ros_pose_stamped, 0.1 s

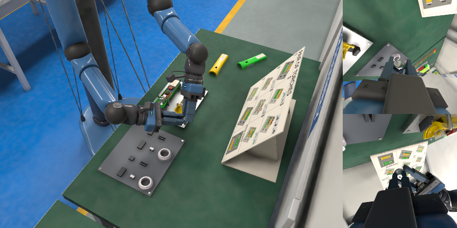R 564 -219 111, 72 62 -30, -61 78 16, 13. L 582 -195 111, 21 -61 -77, 65 -50 57, 34. Base. Camera 943 -802 940, -38 54 -75, 83 56 -2
right_pose: {position: {x: 0.5640, y: -0.2194, z: 0.1109}, orientation: {x: -0.215, y: 0.777, z: 0.253, w: 0.535}}
right_gripper: {position: 0.0126}
left_pose: {position: {x: 0.5822, y: -0.1953, z: 0.1105}, orientation: {x: 0.866, y: 0.366, z: -0.021, w: 0.341}}
left_gripper: {position: 0.0344}
base: {forward: 0.0000, left: 0.0000, turn_left: 0.000}

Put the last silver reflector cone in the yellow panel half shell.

right_pose: {position: {x: 0.5641, y: -0.2195, z: 0.1114}, orientation: {x: -0.214, y: 0.777, z: 0.254, w: 0.535}}
right_gripper: {position: 0.0516}
left_pose: {position: {x: 0.5822, y: -0.1953, z: 0.1102}, orientation: {x: 0.865, y: 0.366, z: -0.020, w: 0.342}}
left_gripper: {position: 0.0286}
base: {forward: 0.0002, left: -0.0001, turn_left: 0.000}
